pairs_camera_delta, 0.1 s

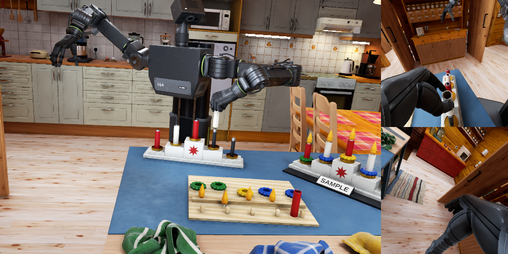R -490 -252 1335, -7 96 27, -42 22 -88, 81, tips 13 -10 103, 18 89 104, 3 90 105, -11 90 102, -24 88 86. L 101 -67 1274, -17 66 73, 98 1 22, 8, tips 13 -24 104, 13 -51 105, 5 -38 53, -8 -34 48, -18 -34 43. Base. Camera 480, 7 -96 -26

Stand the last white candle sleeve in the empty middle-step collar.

R: position x=+0 y=+0 z=+0 rotation rx=-0.1 ry=+0.0 rz=+0.0 | L: position x=-2 y=+6 z=+2 rotation rx=-0.2 ry=+0.2 rz=-0.6 grip=-8 thumb thumb_x=+1 thumb_y=-12 thumb_z=-4 index index_x=+2 index_y=+11 index_z=-4 ring ring_x=-1 ring_y=+1 ring_z=+0 little little_x=+0 little_y=+0 little_z=+0
